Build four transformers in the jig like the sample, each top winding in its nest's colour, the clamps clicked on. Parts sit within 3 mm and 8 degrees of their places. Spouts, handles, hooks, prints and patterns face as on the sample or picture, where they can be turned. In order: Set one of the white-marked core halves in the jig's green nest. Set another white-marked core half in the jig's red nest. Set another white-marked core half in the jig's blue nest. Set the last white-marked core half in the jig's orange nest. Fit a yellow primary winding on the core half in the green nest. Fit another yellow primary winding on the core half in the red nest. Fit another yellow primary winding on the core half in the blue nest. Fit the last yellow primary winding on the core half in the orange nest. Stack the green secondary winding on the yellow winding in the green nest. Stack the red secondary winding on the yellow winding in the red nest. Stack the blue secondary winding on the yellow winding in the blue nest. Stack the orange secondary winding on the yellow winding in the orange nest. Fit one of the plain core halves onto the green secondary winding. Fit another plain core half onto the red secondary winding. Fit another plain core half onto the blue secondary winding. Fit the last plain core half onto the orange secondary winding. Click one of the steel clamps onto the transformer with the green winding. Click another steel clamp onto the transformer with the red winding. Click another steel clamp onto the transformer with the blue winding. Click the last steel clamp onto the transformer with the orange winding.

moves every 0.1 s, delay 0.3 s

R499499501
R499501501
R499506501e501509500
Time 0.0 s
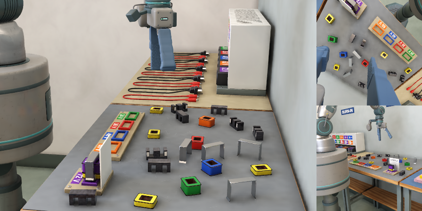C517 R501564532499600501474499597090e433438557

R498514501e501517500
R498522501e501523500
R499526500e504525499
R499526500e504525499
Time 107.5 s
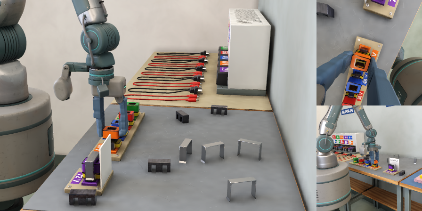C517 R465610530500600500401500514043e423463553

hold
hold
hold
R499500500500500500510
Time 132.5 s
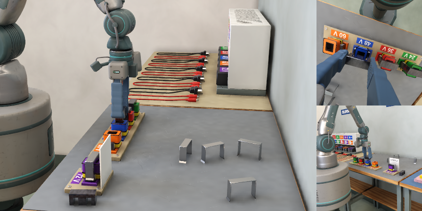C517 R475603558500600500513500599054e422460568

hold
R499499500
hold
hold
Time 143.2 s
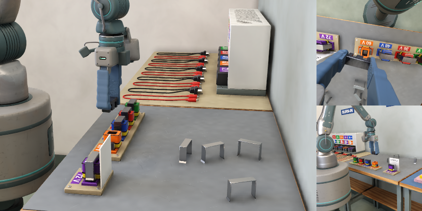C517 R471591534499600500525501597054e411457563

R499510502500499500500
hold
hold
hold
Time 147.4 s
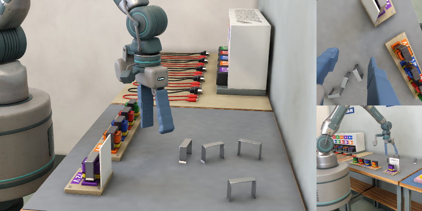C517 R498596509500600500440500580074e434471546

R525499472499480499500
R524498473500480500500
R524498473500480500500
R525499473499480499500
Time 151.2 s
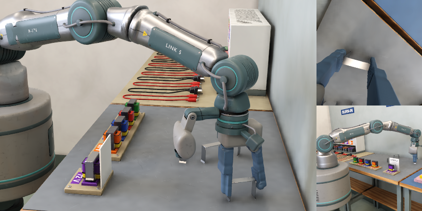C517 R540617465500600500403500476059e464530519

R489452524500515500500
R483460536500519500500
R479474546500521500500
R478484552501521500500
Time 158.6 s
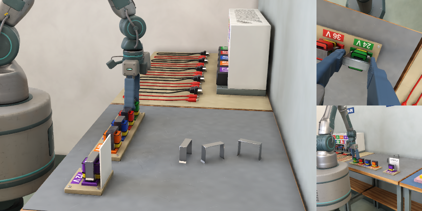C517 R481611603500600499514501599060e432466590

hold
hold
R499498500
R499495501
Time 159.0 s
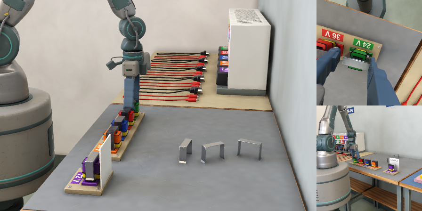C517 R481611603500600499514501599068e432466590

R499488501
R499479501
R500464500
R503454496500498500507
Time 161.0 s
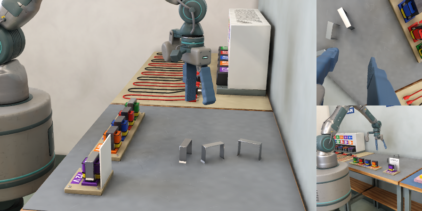C517 R529593553499600500443499582074e451479564

R536510461499482499500
R532518465499483499500
R523526475499486500500
R514529485499489499500
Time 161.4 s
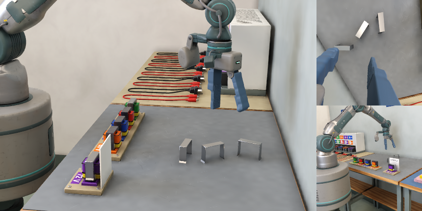C517 R543593538500600501426499567074e459489558

R506523495499494499500
R501514499
R500505501
R499502501
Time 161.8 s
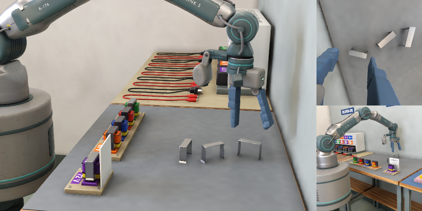C517 R554605527500600500413500549074e469505551

hold
R499499501500499500500
hold
hold
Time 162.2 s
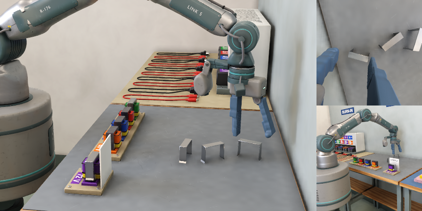C517 R555607527500600500413500549074e469506551

hold
R498498500
hold
R498504500
R499515500
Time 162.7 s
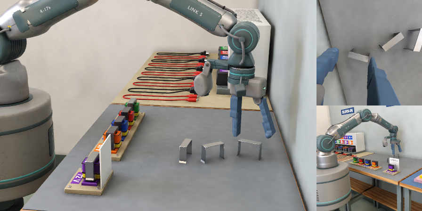C517 R555608527500600500412500548074e469507551

R499523500
R499522500
R499515501500501499487
R500506500
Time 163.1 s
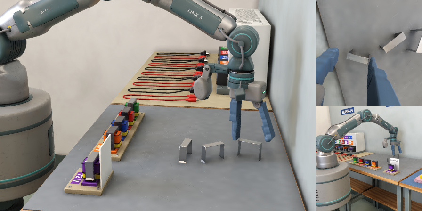C517 R555613527500600500412500548074e471509551

hold
hold
hold
R499499501500500500469
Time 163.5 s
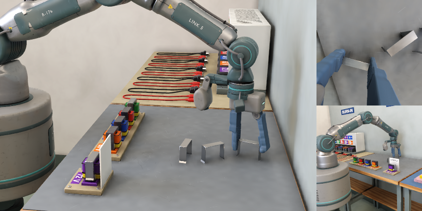C517 R555617526500600500413500549061e471511550

hold
hold
hold
R499494501
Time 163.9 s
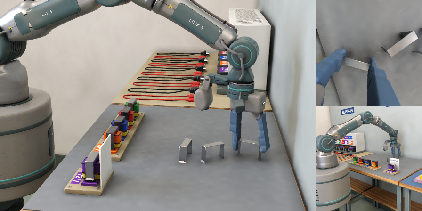C517 R555617526500600500413500549059e472511550

R499485501
R496470503500503500500
R489456507500510500500
R479453515500516500500
R467460523500519500500
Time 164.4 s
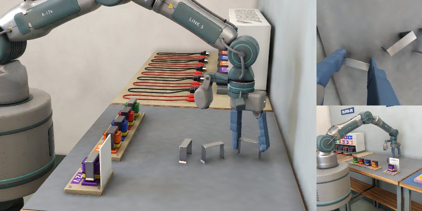C517 R555614526500600500413500549059e470509551

R458473530500519500500
R453484533501520500500
R451493535501520501500
R450497536501520501500
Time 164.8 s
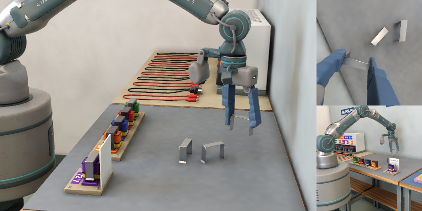C517 R546598533501600500426501567059e459490556

R450499536501520501500
R450499535501520501500
R450499535501520501500
R451498536501520500500
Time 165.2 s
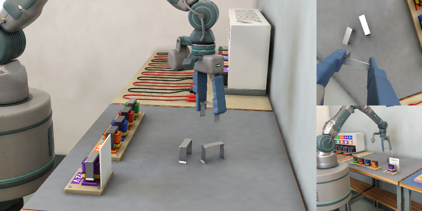C517 R527595546501600500447501585059e447476563

R451498536501520500500
R451499535501520501500
R451500535501520501500
R451500535500520501500
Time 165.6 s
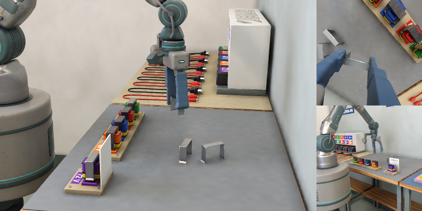C517 R507595560501600500473501596059e434466570

R455501532500518500500
R462503527501515500500
R472505520501510500500
R483506512501505501500
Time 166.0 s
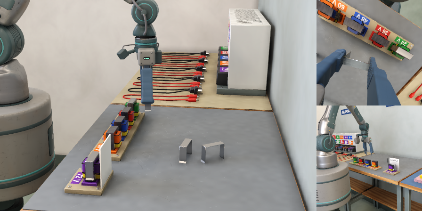C517 R490596572500600499498501600059e425461574

R491504506
R496502502
hold
R499499500500501499500
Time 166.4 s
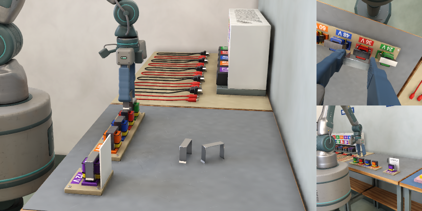C517 R478598580500600500513500599059e419458578

hold
hold
R500502500
R500505500499500500500
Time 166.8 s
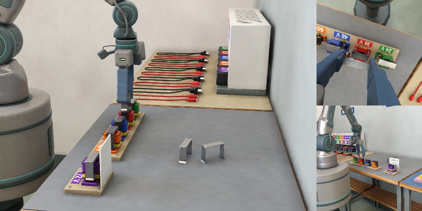C517 R477598581500600500514500599059e418458578

R500509500
R499511500
R499515500
R499519500
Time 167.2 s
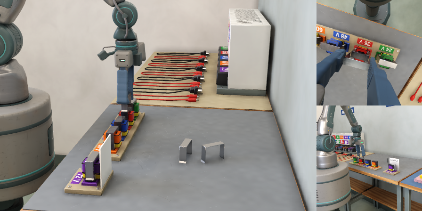C517 R477600581500600499514501599059e421459578

R499519500
R499517500
R499514500
R499512500
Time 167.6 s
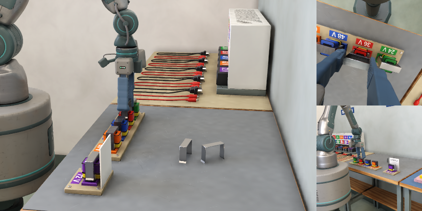C517 R478607581500600499514501599059e427462578

R499512500
R500514500
R500515500
hold
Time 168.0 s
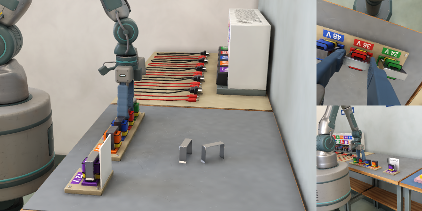C517 R477611581500600498514501599059e430464579

hold
hold
R499506500
R499500500
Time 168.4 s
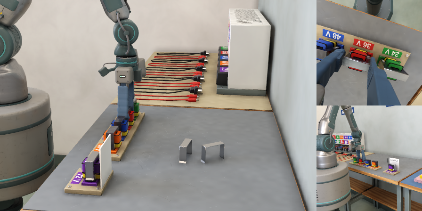C517 R477612580501600497514502599060e431464579

R499496500
R499494500
R499493500
hold
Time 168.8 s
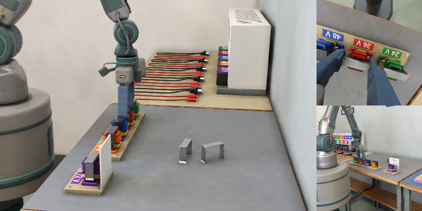C517 R477612580500600499514501599060e430464579

hold
hold
hold
R499500500
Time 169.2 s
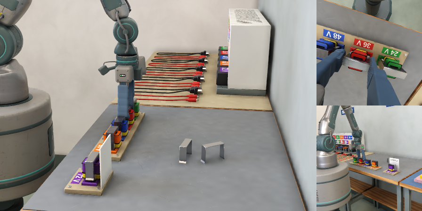C517 R477610580500600499514500599060e429463578

R499502500
R499502500
R499500500500500500510
R499499500500500500507
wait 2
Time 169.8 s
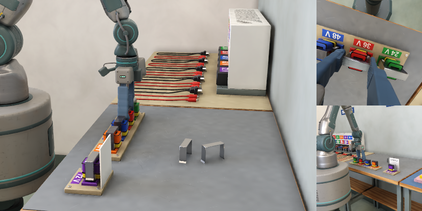C517 R477612580500600499514501599060e430464578

R499499500
R499497501
R499495502
R499488501
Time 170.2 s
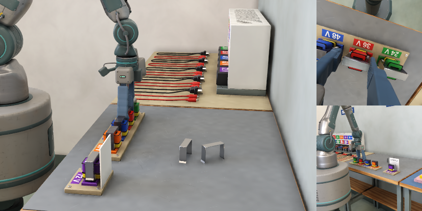C517 R477612581500600499514501599067e430464578

R499480500
R500465499500501500500
R503455496500503500507
R515458486500508500500
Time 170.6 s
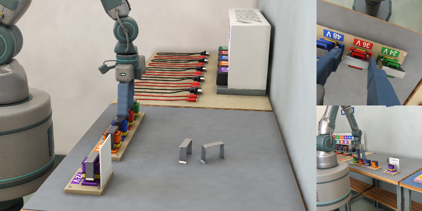C517 R478607581500600499514501599067e427462578

R528470474500513500500
R538485465500515501500
R540494462500516501500
R540499462500516500500
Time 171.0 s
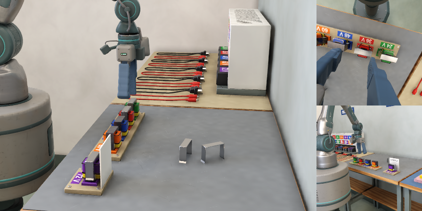C517 R481593578501600499521500598073e417458577

R540499462500516499500
R540499462499515499500
R541499462499515499500
R541500462499515499500
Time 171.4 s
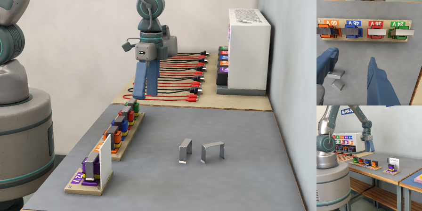C517 R500591561499600500545500589074e429463570

R541499462500516499500
R540499462500516499500
R540499462500515499500
R540501463499515499500
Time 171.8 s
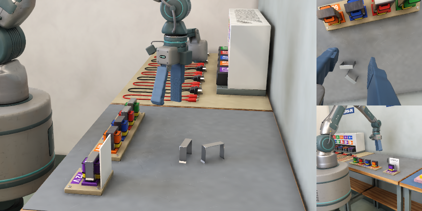C517 R515591548499600500560500580074e438469565

R540505464499515499500
R537514467499515499500
R532524470500515499500
R521530480500512499500
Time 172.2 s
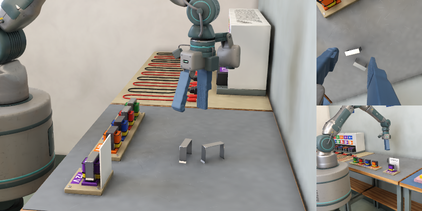C517 R532592533500600500576500565074e450479557

R512530489499509499500
R504522497499505499500
R501514500
R499506501500501499500
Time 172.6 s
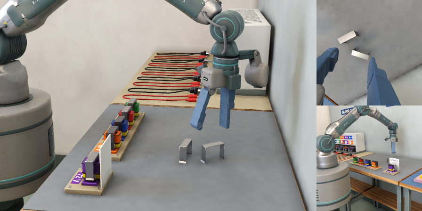C517 R544603522499600500588500548074e462496549

hold
hold
hold
hold
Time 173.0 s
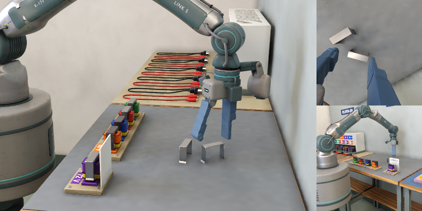C517 R544608521500600500589500546074e464498548

hold
hold
R498498501
hold
hold
R499498501
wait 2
R498510501
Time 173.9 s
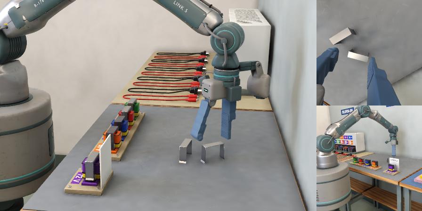C517 R544607522500600500589500546074e463498549

R497521501
R497526501
R499519500500500500487
R497510500
R497503500
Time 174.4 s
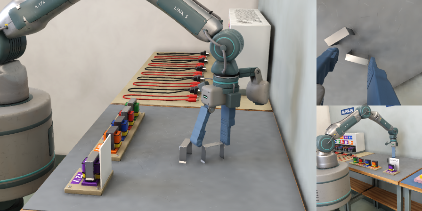C517 R544614522500600500589500546074e465501548

R497499500
hold
hold
R499498501500500500469
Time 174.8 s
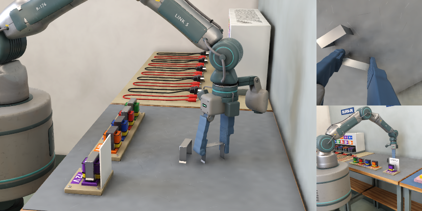C517 R543617522500600500589500546061e466502548

hold
hold
hold
R499497501
R499490501
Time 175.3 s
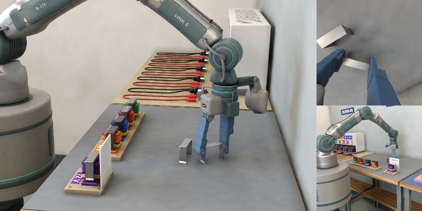C517 R543617521500600500589500546060e466502548

R498480501499499499500
R493465503499494499500
R486455508500488500500
R474455515500484501500
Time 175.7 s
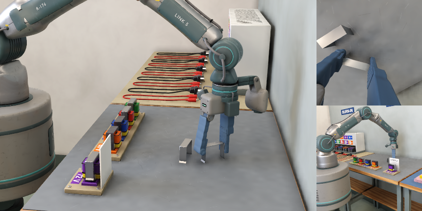C517 R543616522500600500589500546059e466502548

R462465521500483501500
R454478525500482501500
R450487527500481501500
R449495529500481501500
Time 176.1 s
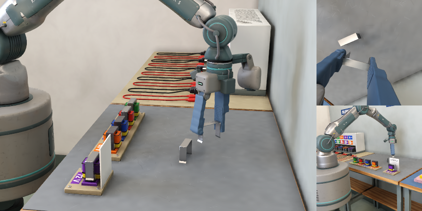C517 R536600525501600500580500560059e455486552

R449498529500482501500
R449499529500482501500
R449499528500482501500
R448499528500482501500
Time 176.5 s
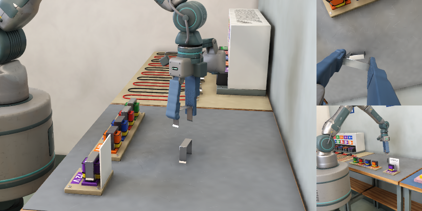C517 R517595536501600499562500579059e441472559

R449499528501482501500
R450499528501482501500
R452500527500482501500
R458502524500485500500
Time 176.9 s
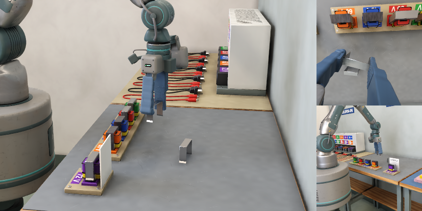C517 R497596546501600499540500592059e428463564

R465504519500489500500
R477505513500493501500
R487505507
R495503503
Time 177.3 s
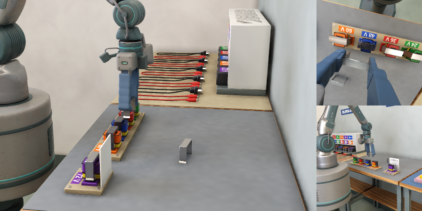C517 R479596556501600500518500598059e417458569

hold
hold
hold
hold
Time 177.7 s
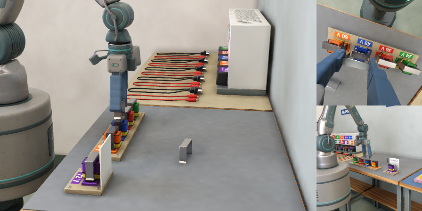C517 R474598559500600500514500599059e417458569

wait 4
R499502500
R499505500
R499509501
R499512501
R499516501
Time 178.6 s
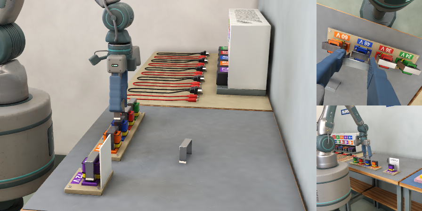C517 R474599559500600500514500599059e417458569

R499519500
R499519500
R499517500
R499514501
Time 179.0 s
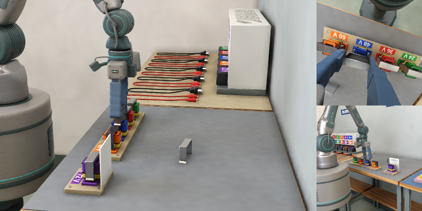C517 R474605559500600500514500599059e424461568

R499512501
R499511501
R499514501
R499514501
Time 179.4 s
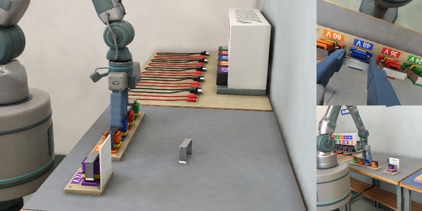C517 R474611558500600499514501599059e429463567

hold
hold
R499506501
R498501501
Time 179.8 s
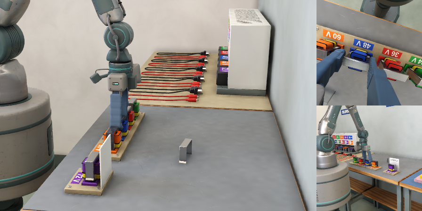C517 R474612558500600497514503599060e430464568

R498497501
R498494501
R499493501
hold
